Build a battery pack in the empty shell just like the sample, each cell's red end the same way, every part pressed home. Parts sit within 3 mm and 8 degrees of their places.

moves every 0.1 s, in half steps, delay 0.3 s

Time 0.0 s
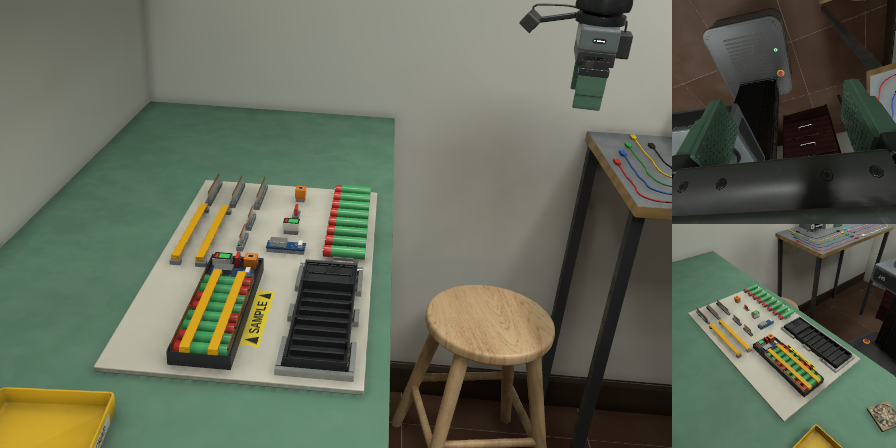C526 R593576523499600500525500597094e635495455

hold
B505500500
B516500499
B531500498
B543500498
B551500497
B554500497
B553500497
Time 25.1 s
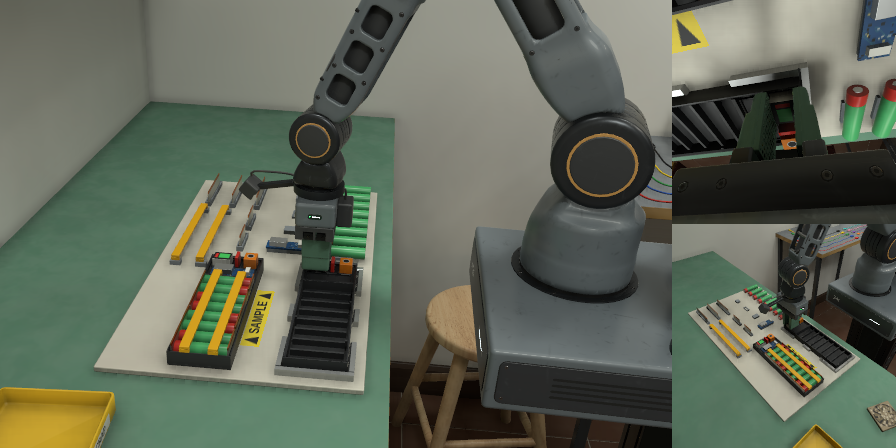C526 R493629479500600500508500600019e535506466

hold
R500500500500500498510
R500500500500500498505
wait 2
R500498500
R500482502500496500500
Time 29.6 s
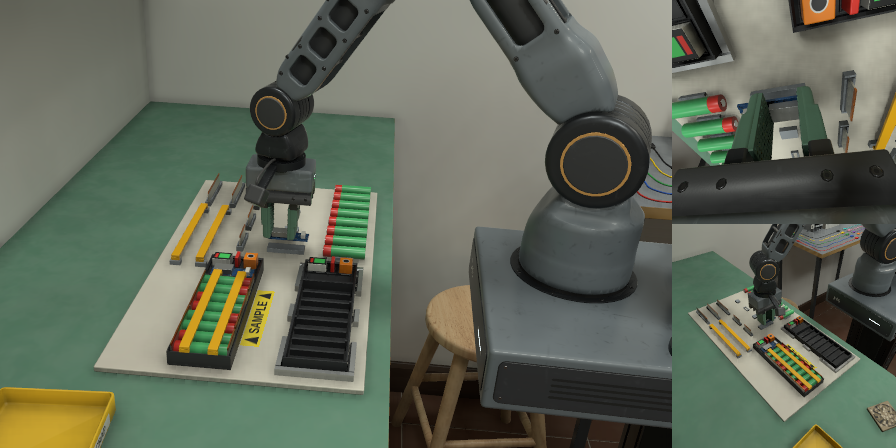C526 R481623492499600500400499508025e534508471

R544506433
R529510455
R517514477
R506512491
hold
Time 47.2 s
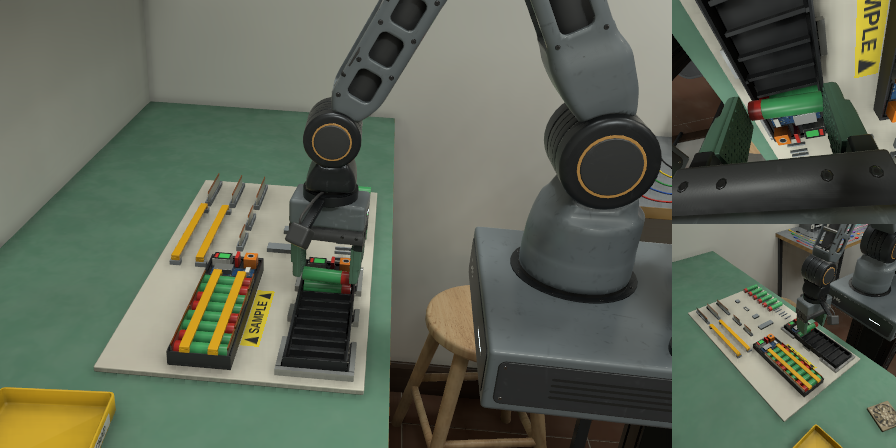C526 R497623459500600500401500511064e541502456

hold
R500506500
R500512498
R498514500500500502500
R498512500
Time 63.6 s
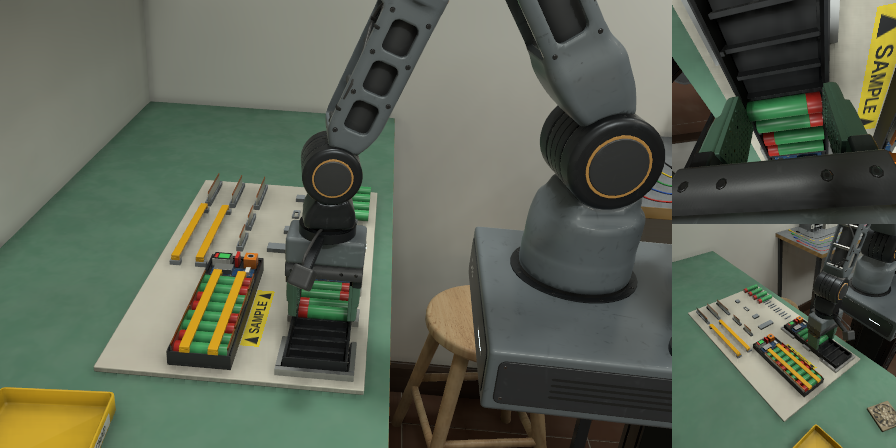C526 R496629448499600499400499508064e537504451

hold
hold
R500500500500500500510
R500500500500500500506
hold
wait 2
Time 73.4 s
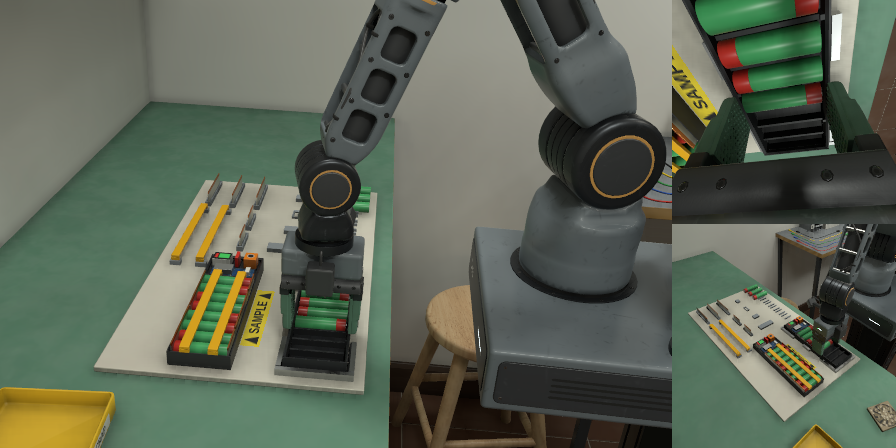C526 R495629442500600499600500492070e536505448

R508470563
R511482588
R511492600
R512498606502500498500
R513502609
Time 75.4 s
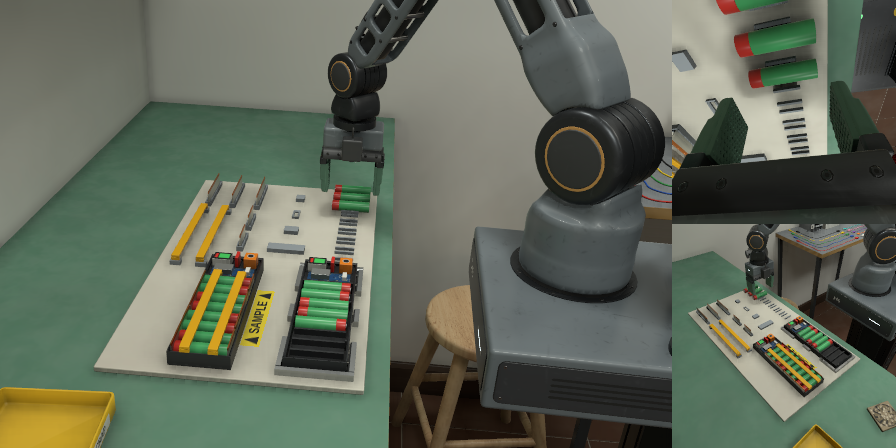C526 R506624535500600500600500492075e544511492

hold
R500508500
R500516500
R500518500
R500516500
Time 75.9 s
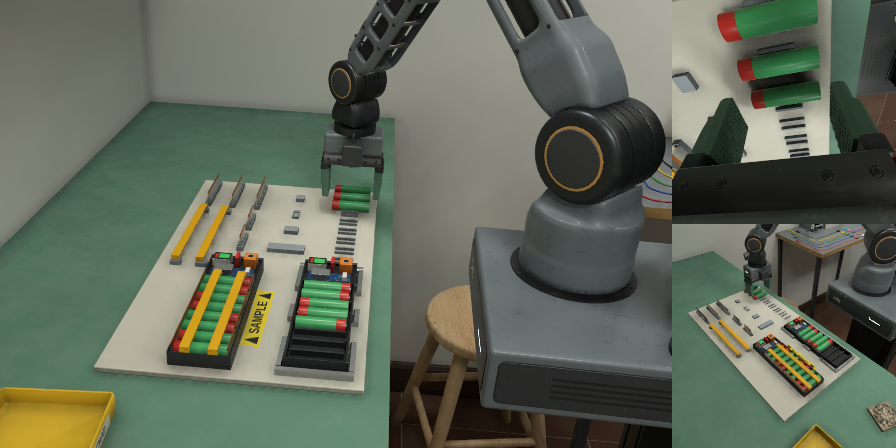C526 R507627537500600500600500492075e542513494

hold
hold
R500500500500500500460
R500500500500500500460
R500500500500500500460
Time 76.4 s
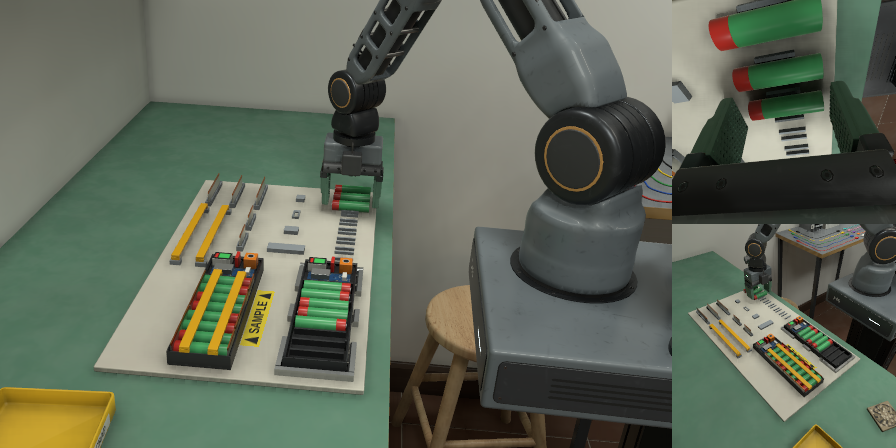C526 R507631537500600500600500492075e541515496

hold
hold
R500500500500500500460
R500500500500500500490
R500500500500500500490
R500500500500500500490
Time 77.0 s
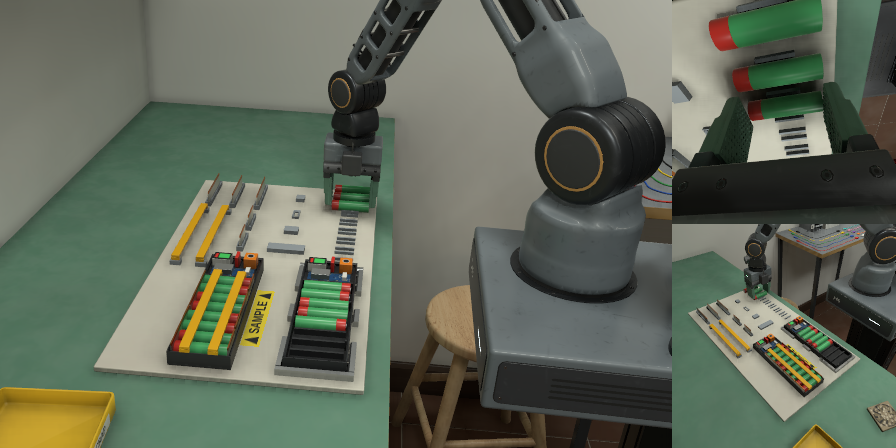C526 R507631537500600500600500492064e541515496

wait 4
R500482500500498500500
R499462494500492500500
R498452471500472500500
R493452444500450500500
R491468423500436500500
R491488413498428500500
R491498413498424500500
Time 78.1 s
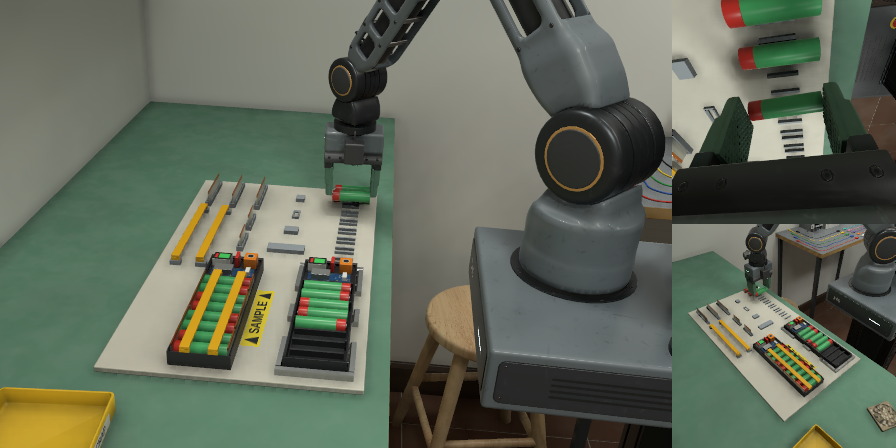C526 R506624534500600501600500502064e544511491

R490500415498424500500
R490500418500424500500
R491500421500424500500
R493500423498426500500
R492500425498426500500
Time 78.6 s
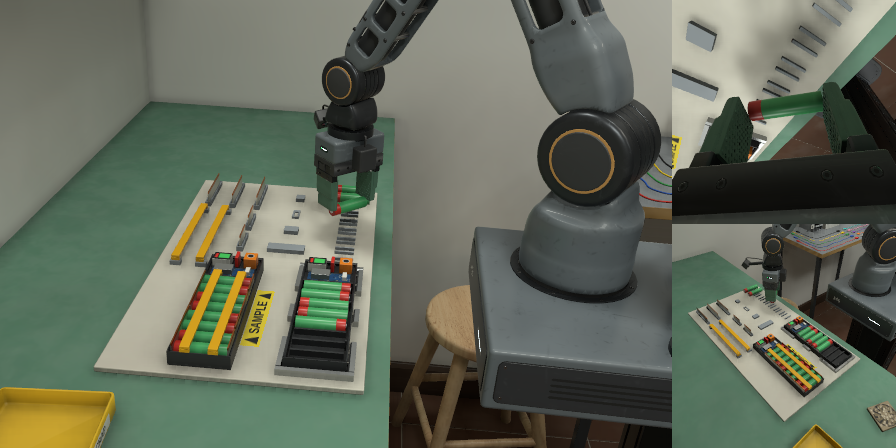C526 R503620509499600500571500571064e546503476

R492500427498424502500
R490500427498424502500
R492500427500426500500
R492500427500426500500
R490500425498424500500
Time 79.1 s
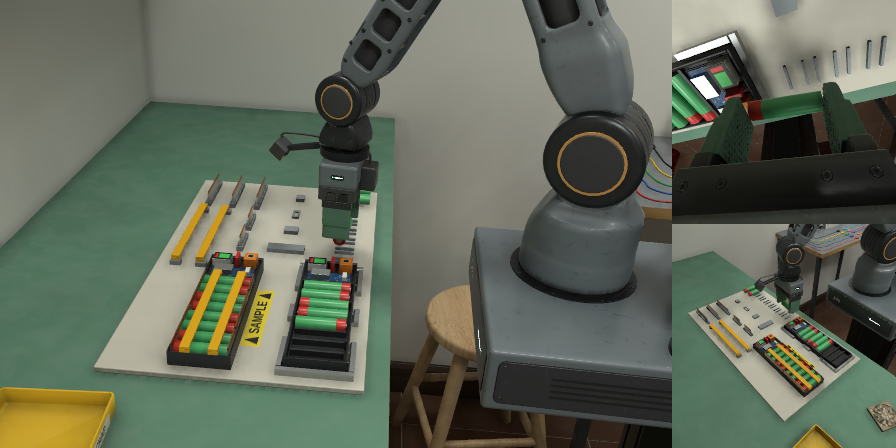C526 R501620490499600500512500599064e546501468

R491500423498424500500
R491500421500426500500
R490500416500426500500
R489500412498424500500
R489500410498426500500
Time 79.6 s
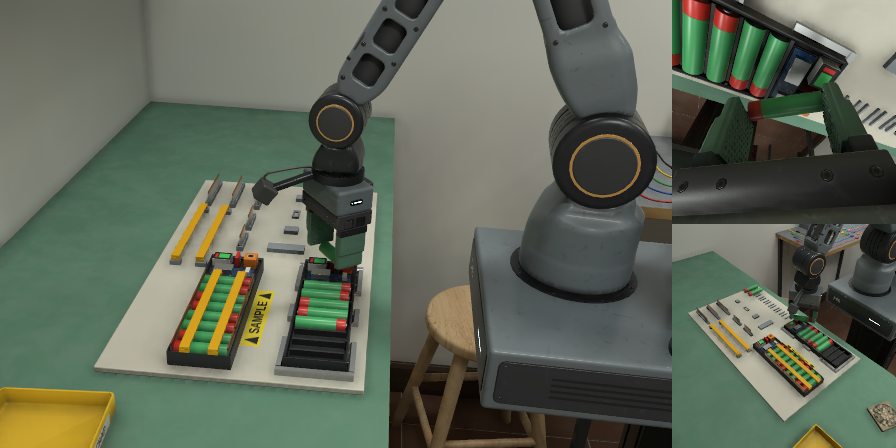C526 R499620468500600500443500582064e546500460

R489506412500434500500
R489514422500444500500
R492522449498464500500
R496526477498484502500
R498516491498494502500
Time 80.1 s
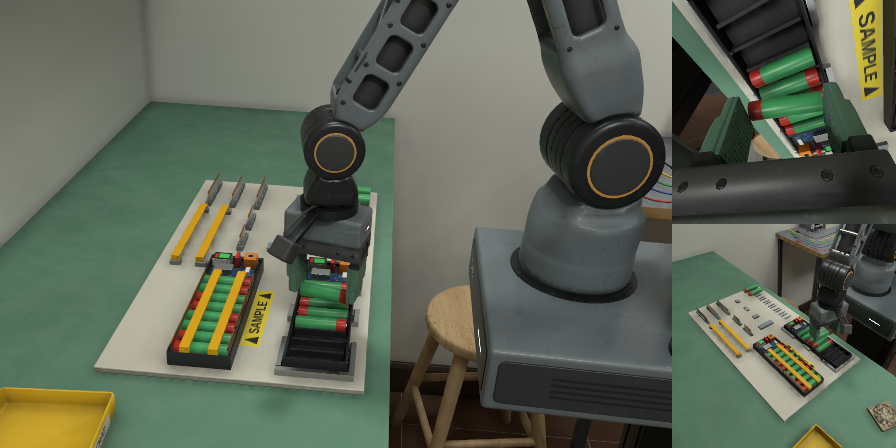C526 R496620444500600500403500525064e544501450

R500504498
hold
hold
R498506500
R498512500
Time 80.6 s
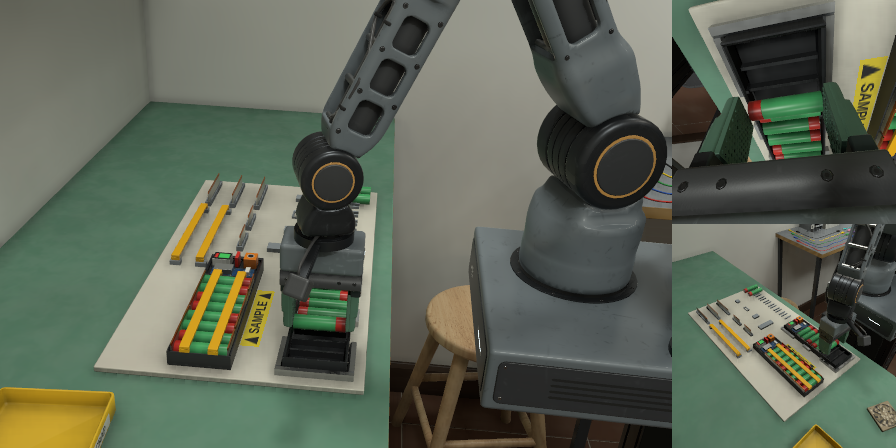C526 R495625437499600499400499507064e540503446

R500514500
R500512500
R500510500
R500510500
R500506500
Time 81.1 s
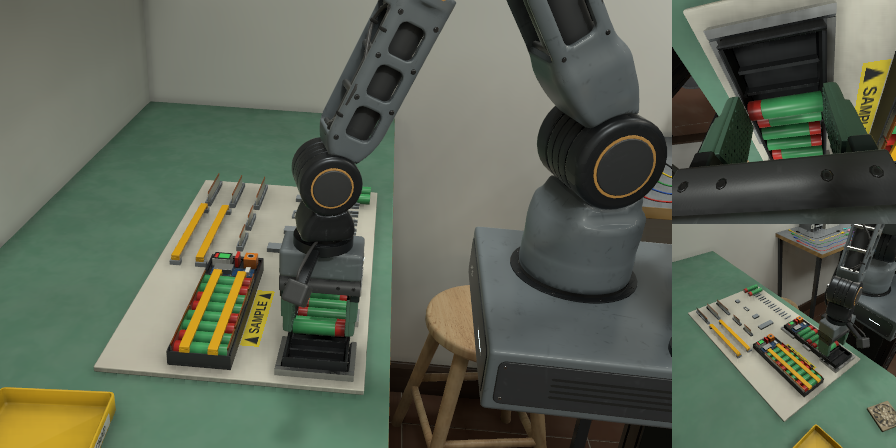C526 R495627437499600499400500507064e537504446

R500504500
hold
hold
R500500500500502500510
R500500500500502500506
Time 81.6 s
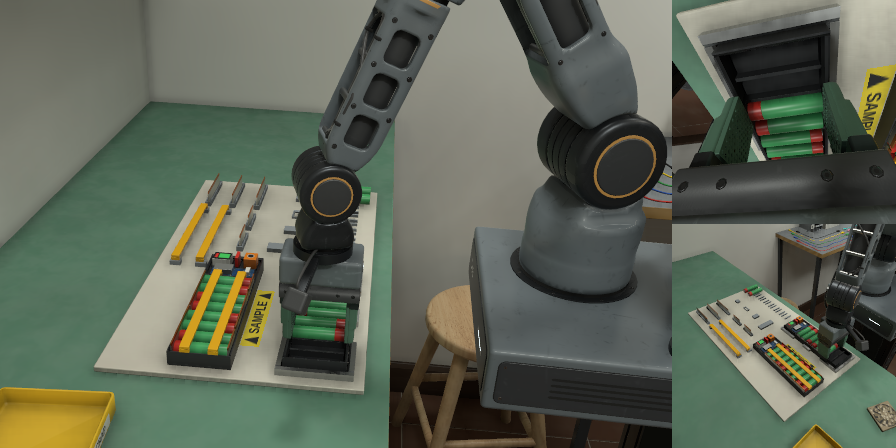C526 R495629437499600499400499508064e536505445

hold
hold
hold
hold
R500498502
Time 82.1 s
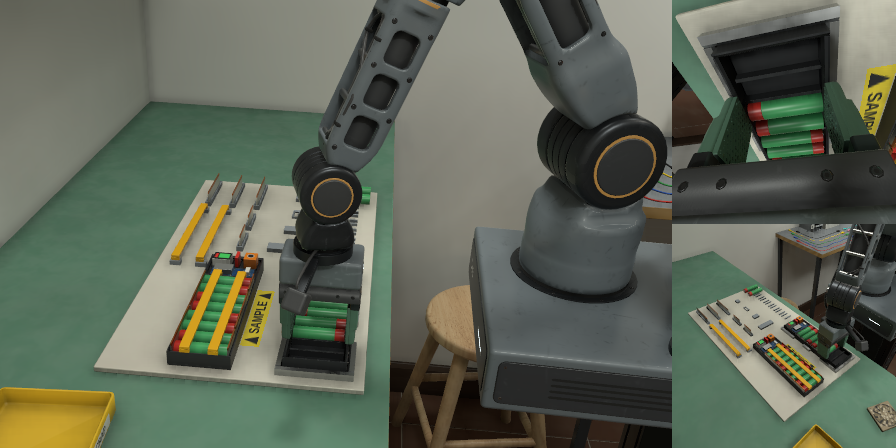C526 R495629437499600499400499508070e536505445

R501482506
R501466515500500500505
R506464544
R509474577
R512488596
R512496604
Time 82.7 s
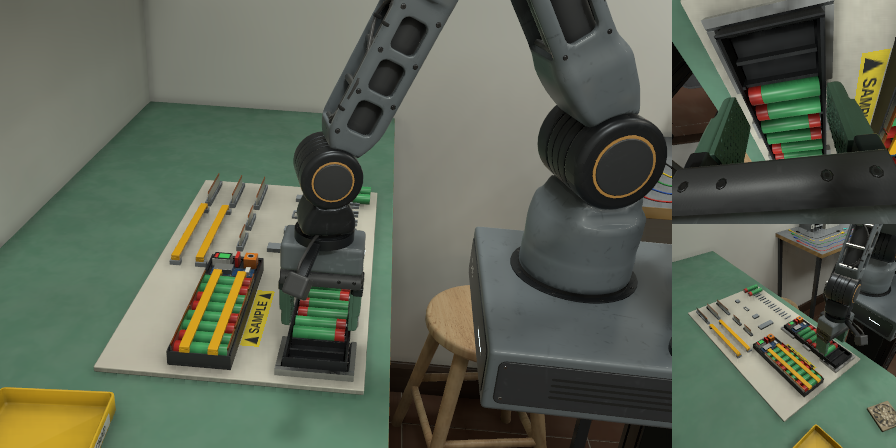C526 R495624440499600499400499508070e539503447

R512500606502500498500
R512500606
R512500606
R513502609
R511502608
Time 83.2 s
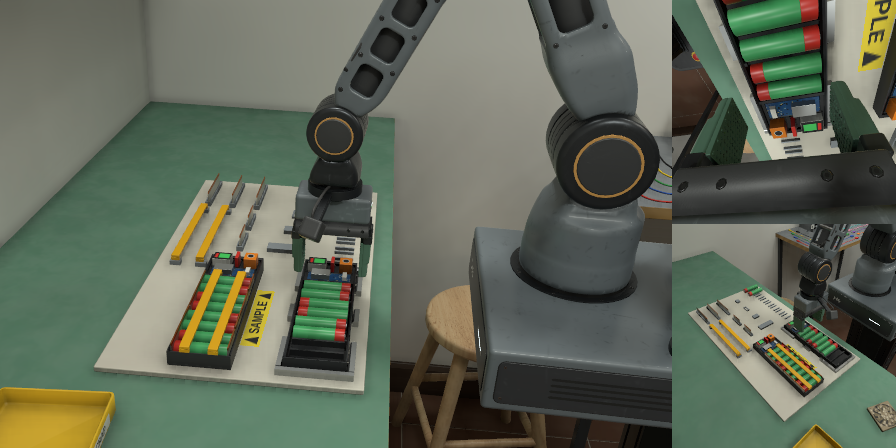C526 R499622470500600499400500509075e544501461

R512500606
R511500608
R511502608
R511502608
R511500608
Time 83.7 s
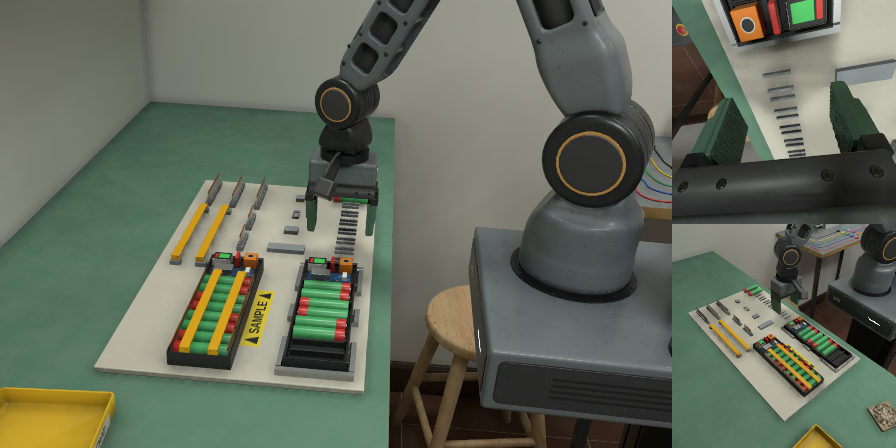C526 R502622500500600499400500508075e544503474

R511500608
R512502606
R511508600
R509514587
R505522558
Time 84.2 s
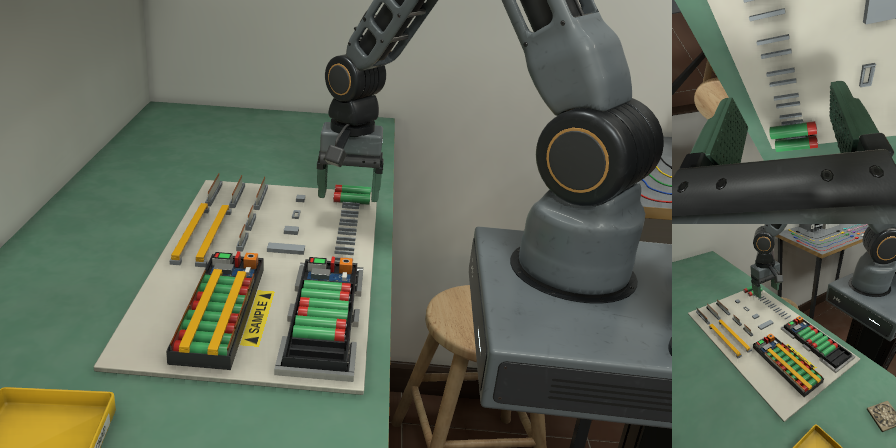C526 R505622527500600500400500508075e545507485

R502526529
R500518510
hold
hold
hold
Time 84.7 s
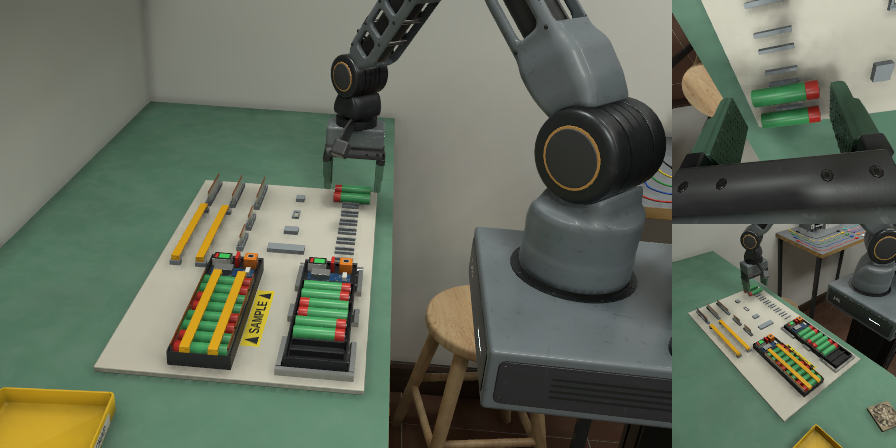C526 R507627543500600500400500508075e543515497

R498508500
R498516500
R500518500
R500514500
R500508500
R500504500
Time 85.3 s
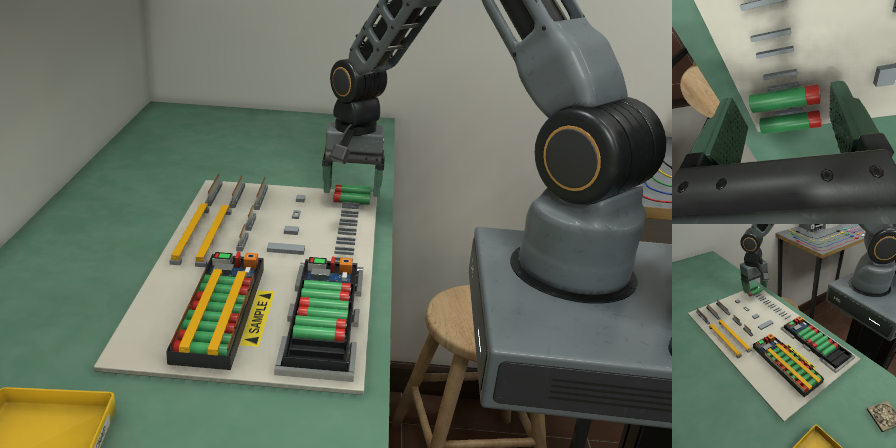C526 R507629543500600500400500508075e542517498

hold
R500500500500498502460
R500498500500498502460
R500498500500500500460
R500500500500500500460
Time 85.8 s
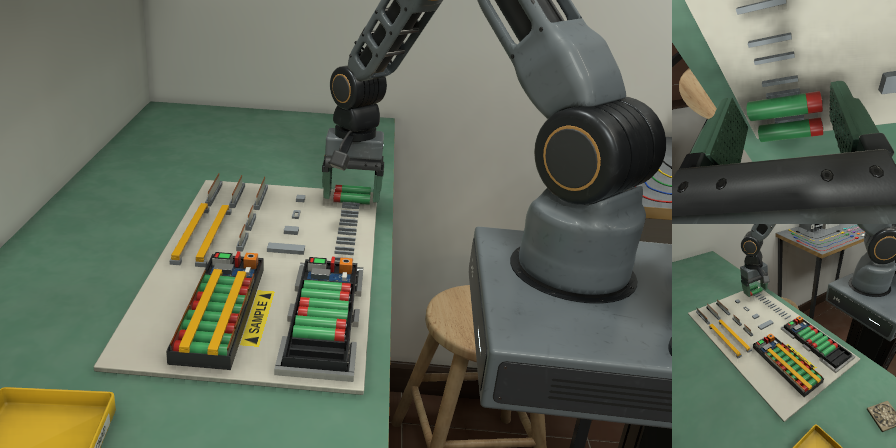C526 R507631543500600500400500508075e542517499

R500502500500500500460
R500502500500500500490
R500500500500500500490
R500500500500500500490
hold
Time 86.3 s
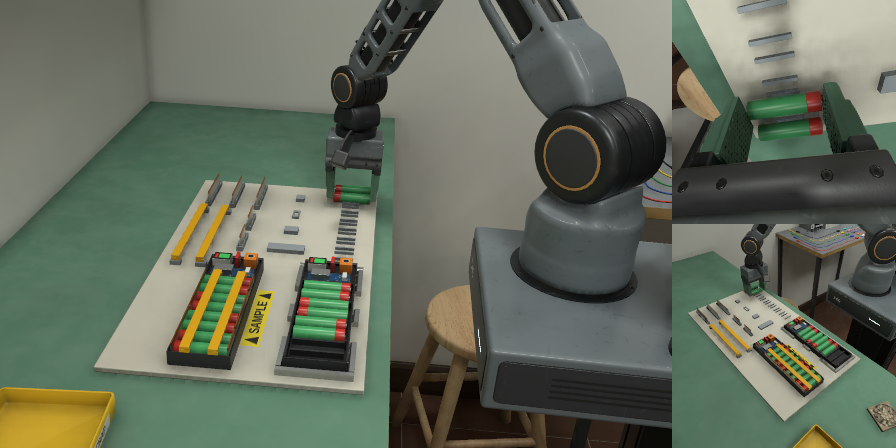C526 R507630543499600500400499508064e542517499

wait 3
R500482498
R499464494
R496452469
R494452440
R490468416
R489490402
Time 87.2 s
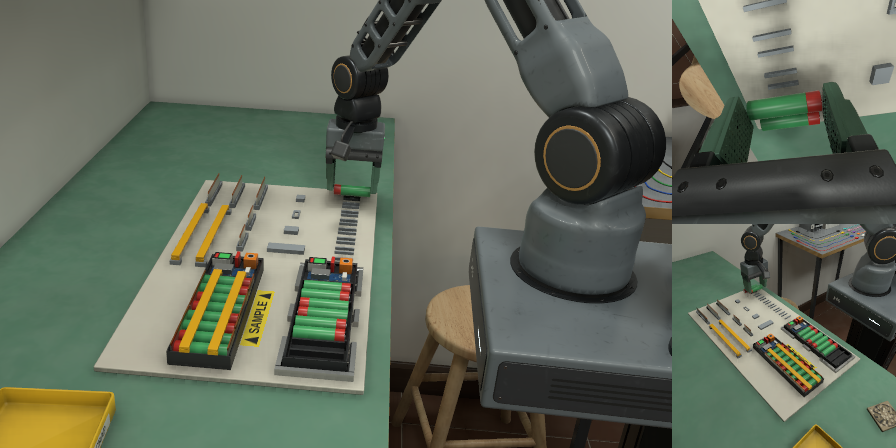C526 R507624540499600500400499508064e544513494

R490500398
R490500396
R490500394
R488500396
R488500398
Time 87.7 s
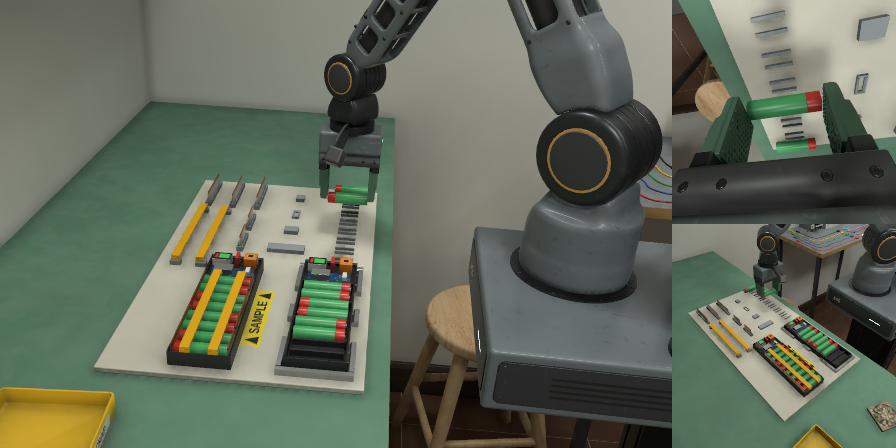C526 R504620514499600501400499508064e546504479

R490500396
R490500396
R488500396
R488500396
R488500398
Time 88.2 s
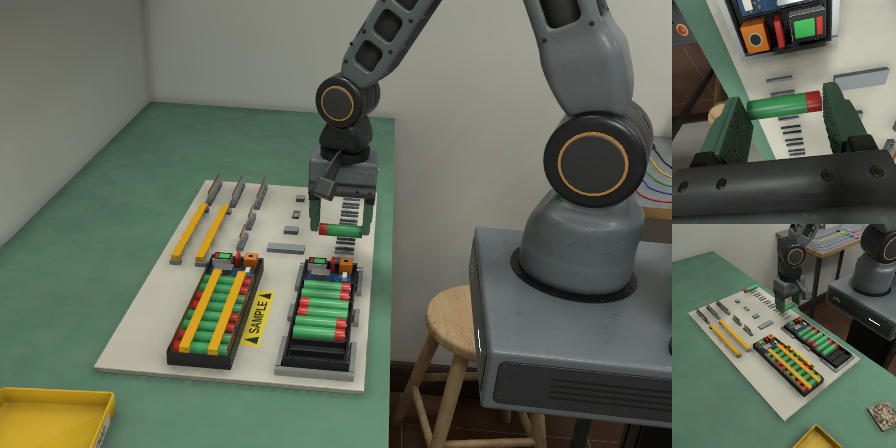C526 R501620485499600501400499508064e546500466

R488500398
R488500396
R488500396500500500500
R488502398
R488506404
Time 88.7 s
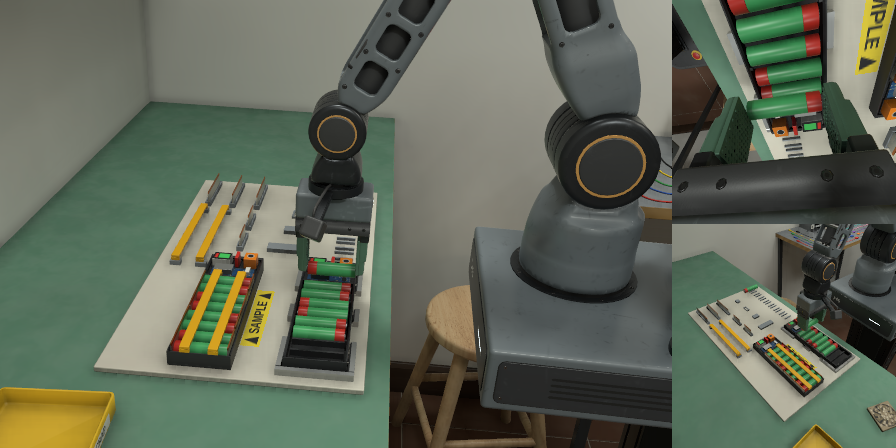C526 R498620459499600501400499508064e546500457

R488512416
R492520445
R495526473
R498518491
hold
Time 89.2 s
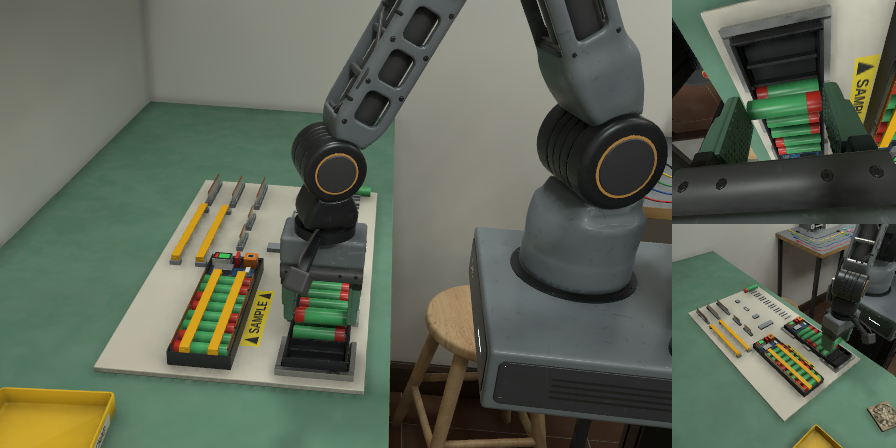C526 R495622433499600501400499508064e543502446

hold
hold
hold
R498506500
R498512498
R498514498
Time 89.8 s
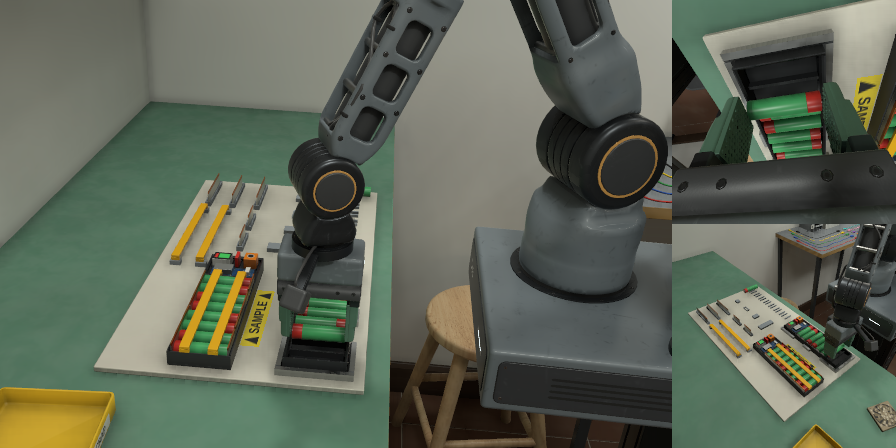C526 R495625432499600500400499508064e539504444

R500512500
R502510500
R500508500
R500506500
R500504500
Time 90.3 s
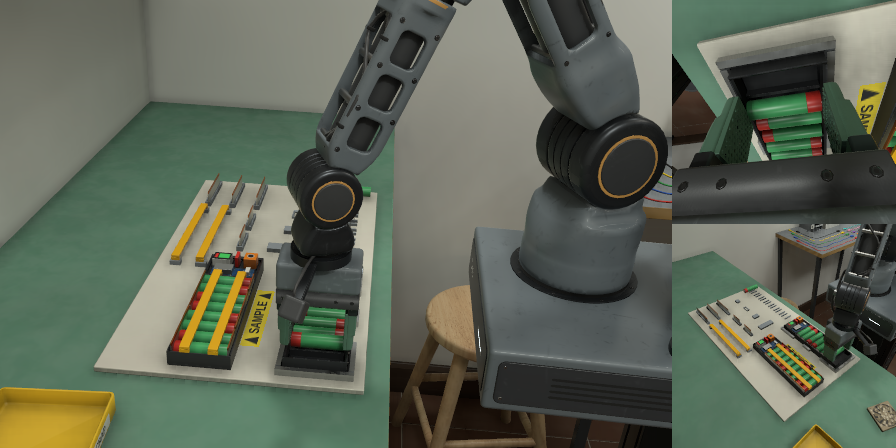C526 R495628431499600500400499508064e537505443

hold
hold
hold
R500500500498500500510
R500500500498500500506
hold
